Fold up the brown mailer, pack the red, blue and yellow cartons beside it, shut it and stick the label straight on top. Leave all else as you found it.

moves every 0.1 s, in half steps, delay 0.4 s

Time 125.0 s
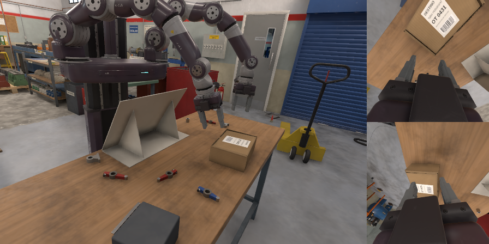C521 R536569427534594503413531538060e466467435 L575568483495599491400494498060e529462497

hold
hold
hold
hold
hold
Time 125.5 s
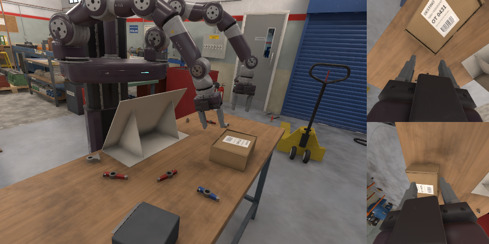C521 R536569427534594503413531538060e466467435 L575568483495599491400494498060e529462497

hold
hold
hold
hold
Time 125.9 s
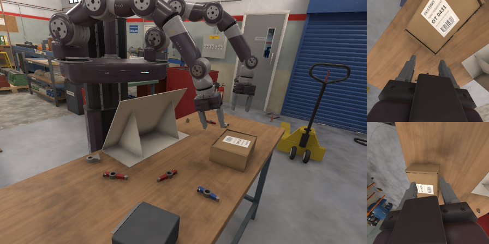C521 R536570427534594503413531538060e466467435 L575568483495599491400494498060e529462497

hold
hold
hold
hold
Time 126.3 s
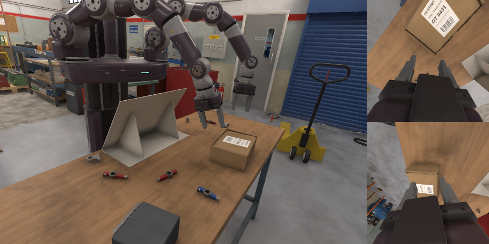C521 R536570427534594503413531538060e466467435 L575568483495599491400494498060e529462497

done
